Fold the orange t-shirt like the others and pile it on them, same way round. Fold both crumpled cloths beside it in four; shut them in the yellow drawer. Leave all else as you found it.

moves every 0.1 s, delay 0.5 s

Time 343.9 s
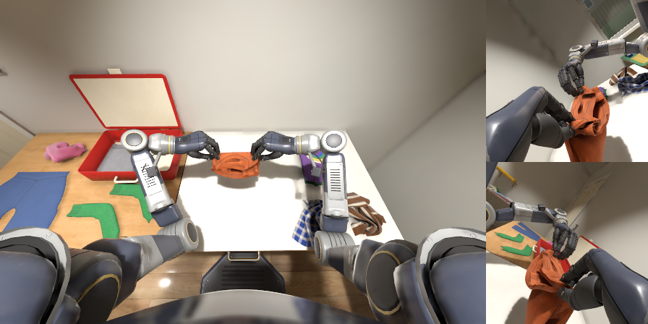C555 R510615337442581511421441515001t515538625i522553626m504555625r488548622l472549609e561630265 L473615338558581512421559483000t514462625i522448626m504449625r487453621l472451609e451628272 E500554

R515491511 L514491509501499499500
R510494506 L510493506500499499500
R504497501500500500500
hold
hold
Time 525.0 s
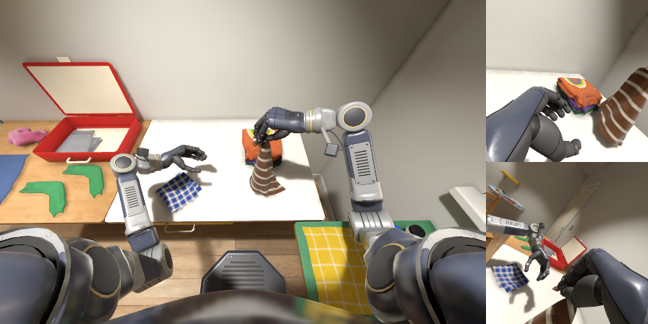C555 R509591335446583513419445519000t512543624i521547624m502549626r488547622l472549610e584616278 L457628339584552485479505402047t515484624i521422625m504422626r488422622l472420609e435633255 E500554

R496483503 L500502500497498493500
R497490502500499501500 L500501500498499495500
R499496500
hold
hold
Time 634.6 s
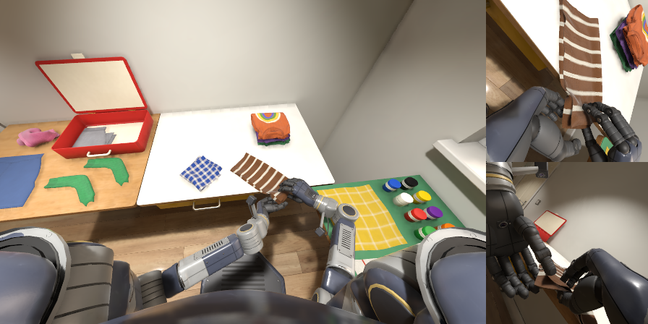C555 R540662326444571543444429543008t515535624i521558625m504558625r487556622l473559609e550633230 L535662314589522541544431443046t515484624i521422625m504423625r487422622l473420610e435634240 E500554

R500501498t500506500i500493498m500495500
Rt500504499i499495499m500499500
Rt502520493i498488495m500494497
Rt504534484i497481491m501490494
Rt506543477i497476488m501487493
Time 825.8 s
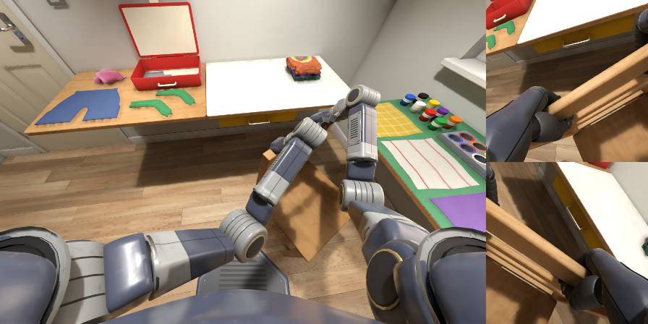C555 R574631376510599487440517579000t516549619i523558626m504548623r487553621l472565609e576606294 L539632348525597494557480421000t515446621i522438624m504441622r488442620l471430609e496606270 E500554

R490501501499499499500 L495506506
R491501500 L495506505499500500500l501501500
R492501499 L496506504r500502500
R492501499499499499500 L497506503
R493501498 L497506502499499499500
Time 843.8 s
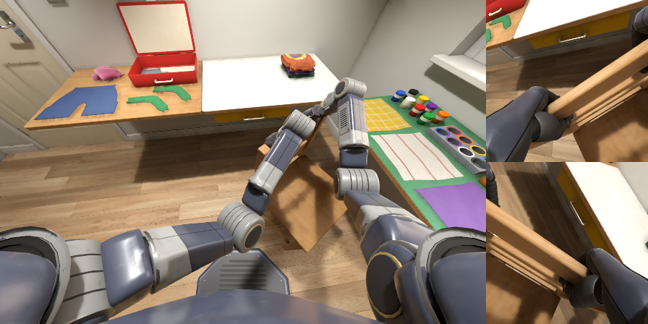C555 R569631382514598484440521577000t517553618i523560627m505548623r488553621l472565609e572601300 L535633354528596492557477422000t515444620i521436625m504441622r488441621l473430609e495604274 E500554

R493496502 L491494507
R492496503 L491494508
R492496504 L490494509
R491497505 L490495510
R491498505 L490496510i499520493r500501500l500502500
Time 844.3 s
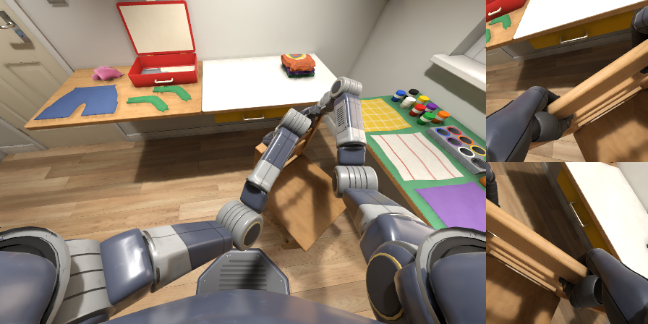C555 R567632384515598484440522577000t517553618i523559627m505548623r488553621l472565609e571600301 L533633356528596491557476422000t515444620i521437625m504441622r488441621l473430609e494604275 E500554

R492498504 L490496510
R494497501 L492495506
hold
hold
hold
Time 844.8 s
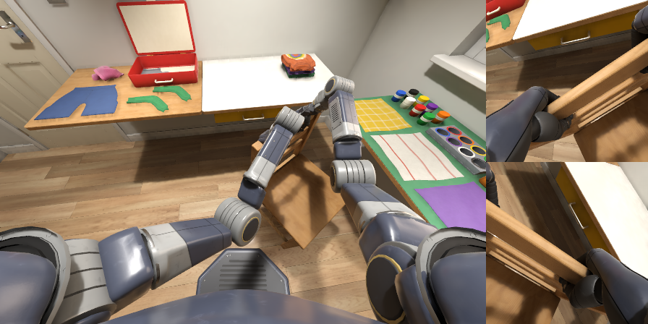C555 R564633388515597483440523577000t517553618i523559627m505548623r488553621l472565609e569596304 L530635359528596491557476422000t515444620i521437625m504441622r488442621l473430609e493604277 E500554

R499496494 L497493500
L497492499
R498498493 L497490499
L496490498
R498499492 L496489498
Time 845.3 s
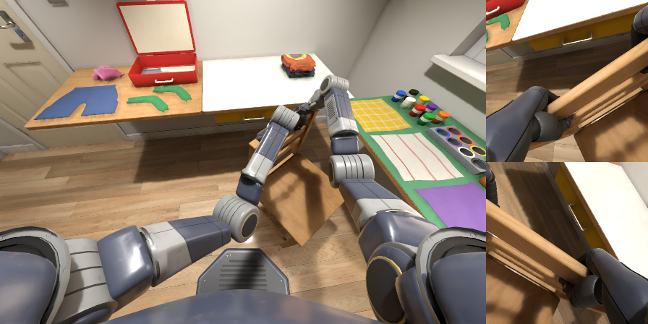C555 R562634391515597483440523577000t517553618i523559627m505548623r488553621l472565609e568594306 L528636362528595491557475422000t514445620i520437625m504441622r488441622l472431609e492603278 E500554

R499500492 L496488499
R499501492 L496487499
L496486499t500480488r500500499
R500502492
Lt505477485i500519493r500502499l500502500
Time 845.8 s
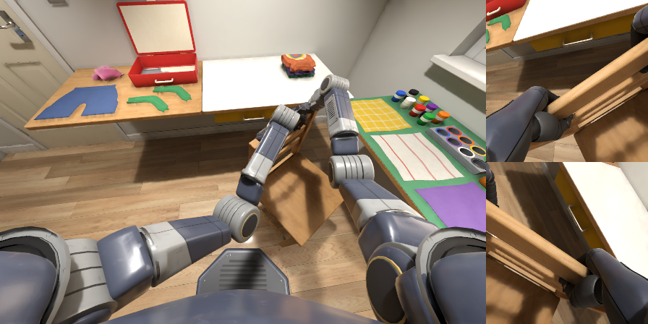C555 R561633391515597483440522577000t517553618i523559627m505548623r488553621l472565609e568594306 L528635362528595491557476422000t514444620i520437625m504441622r488441622l472430609e492604278 E500554

Lr500503499
hold
hold
R502502491 L499488499
R504499490 L500487498501499499500
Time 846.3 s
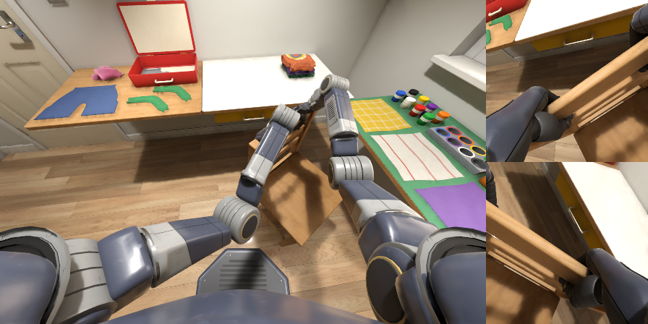C555 R560633390515598484439521577000t517553618i523559627m505548623r488553621l472565609e568595305 L527634361528596491558476422000t514444620i520436625m504441622r488441621l472430609e492604278 E500554

R505497489 L501486497l500503499
R505496489496503498500 L501486496502499500500
R504495489 L501486496
R504494490 L501485496502499500500
R505493489t502517490l501497500 L502485495
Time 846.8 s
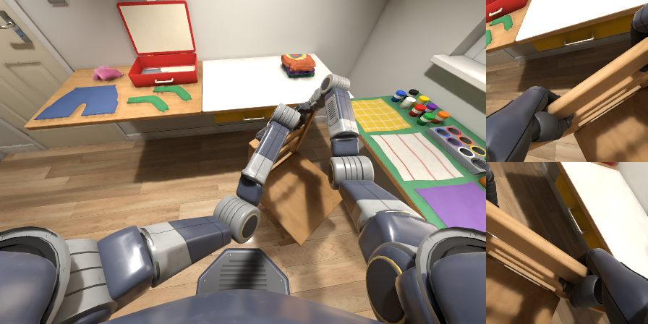C555 R561632390514598484439521577000t517553618i523559627m505548623r488553621l472565609e568595305 L527633361528596490558475422000t516444620i522436625m504441622r488442621l472430609e493603278 E500554

R505492489 L502484494502499499500
R506491489 L502484494
R506490489 L503484494501499499500
R507490488496502498500 L503484493501499499500
R507489488 L503483492502499499500l500503500
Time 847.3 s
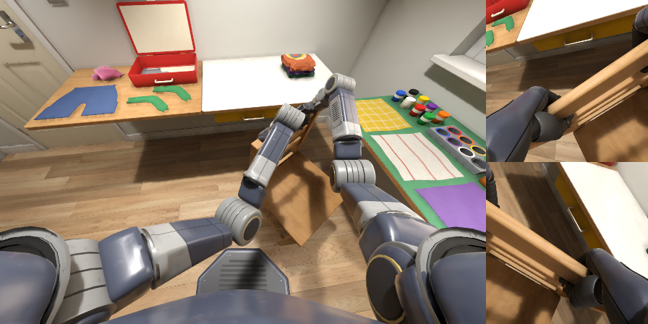C555 R563630388514598485440521577000t517553618i523559627m505548623r488553621l472565609e569597303 L529632359527596492559477422000t516444620i522436625m504441622r488441621l473430609e493603276 E500554

R506489487 L504483492
R506489487 L504483492
R507488488495502497500 L505483492501499498500
R507488488496502497500 L505483491501499499500
R506487488 L506483490
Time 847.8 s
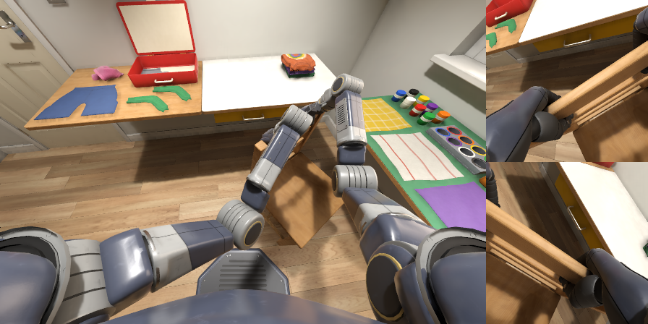C555 R566629384512598486440519578000t517554618i523560627m505548624r488554621l472566610e571600300 L532630355526596493559479422000t516444620i522436625m504441622r488441621l473429609e495604274 E500554

R506487488495501497500 L506484489l500503500
R506486488 L507486488500498497500
R507487488495501495500 L508487488
R507487487495501495500 L507488487500498496500
R506488487 L507488487
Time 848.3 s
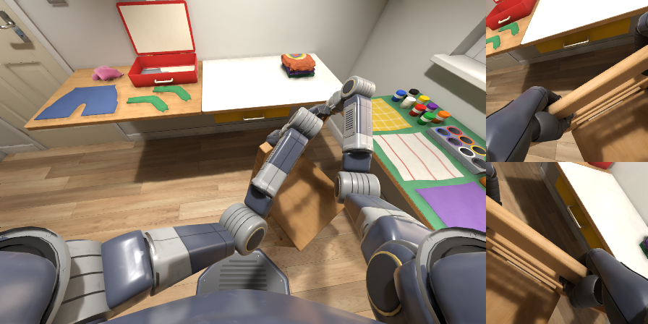C555 R570627378511599488440516578000t517554617i523561627m505549624r488554621l472566610e573603297 L535627351524597495559481421000t515443620i522436625m504441622r487440621l472428609e496603272 E500554

R506488487495501496500 L506487487500498497500
R506488487 L506487488
R507488487496501496500 L507488487
R507488487 L507488487501498498500
R507487486496501496500 L508488486
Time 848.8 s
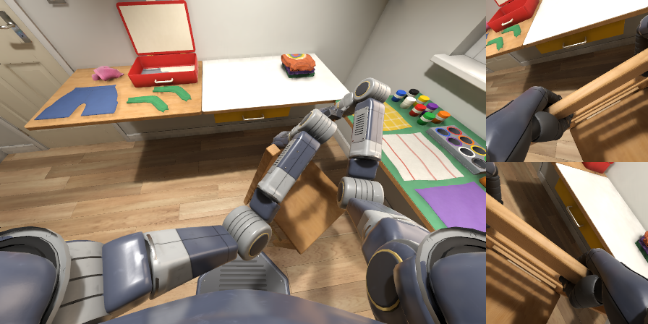C555 R575625374509599489440514578000t517554617i523561627m505549624r488554621l472566610e576606294 L540625346523597496559483421000t515443619i522435625m504441622r487439621l472427609e498603269 E500554

R508487486 L508487486l501503500
R508487485496502496500 L507488486501499498500
R507488485 L507488486
R507489486496501496500 L507488486
R506489487 L507488486501498498500
